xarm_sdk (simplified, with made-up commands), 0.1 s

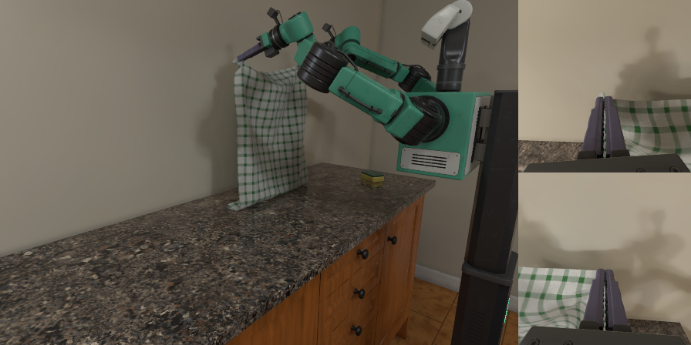R 644 -159 521, 94 0 -33, 0 -100 0, 2. L 643 190 519, 94 10 -33, 10 -99 0, 2. Camera -171 1014 405, 65 -72 -24, -75 -67 0
right.set_servo_cartesian([643.7, -159.2, 520.9, 179.3, -70.5, 0.7])
right.set_gripper_position(26)
left.set_servo_cartesian([643.0, 190.1, 518.8, -179.4, -70.5, 5.5])
left.set_gripper_position(25)

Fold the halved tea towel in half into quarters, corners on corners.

right.set_servo_cartesian([669.3, -159.1, 564.3, 178.3, -78.5, 1.6])
left.set_servo_cartesian([668.5, 190.2, 562.2, -180.2, -78.6, 6.3])
left.set_gripper_position(27)
